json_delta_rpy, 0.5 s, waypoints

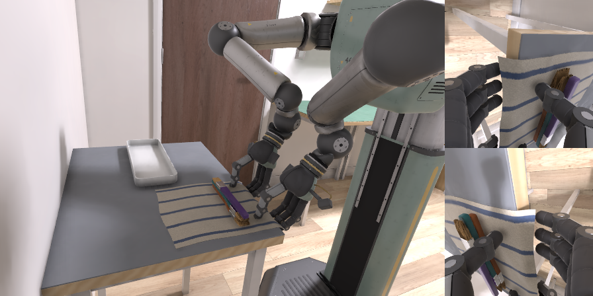R 411 -71 1, 56 10 -82, -83 5 -56, 39, tips 0 -29 144, 23 28 146, 0 28 147, -23 28 146. L 412 77 1, 56 -8 -82, 83 6 56, 40, tips 0 29 145, 23 -28 147, 0 -28 147, -23 -28 147. Base. Camera 751 528 380, -38 -85 -36, -92 37 9

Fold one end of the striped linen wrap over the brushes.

{"right": {"position": {"x": -5.5, "y": -0.1, "z": 5.0}, "grip": 0.19, "thumb": {"thumb_x": 0.0, "thumb_y": 6.6, "thumb_z": -0.1}, "index": {"index_x": 0.0, "index_y": -7.4, "index_z": 0.0}, "middle": {"middle_x": 0.0, "middle_y": -8.8, "middle_z": 0.0}, "ring": {"ring_x": 0.0, "ring_y": -7.4, "ring_z": 0.0}}, "left": {"position": {"x": -5.1, "y": 0.0, "z": 5.2}, "grip": 0.22, "thumb": {"thumb_x": 0.0, "thumb_y": -6.1, "thumb_z": -0.6}, "index": {"index_x": 0.0, "index_y": 7.2, "index_z": -0.2}, "middle": {"middle_x": 0.0, "middle_y": 7.2, "middle_z": -0.2}, "ring": {"ring_x": 0.0, "ring_y": 7.2, "ring_z": -0.2}}, "base": {"forward": 0.1, "left": -0.1, "turn_left": 0.0}}
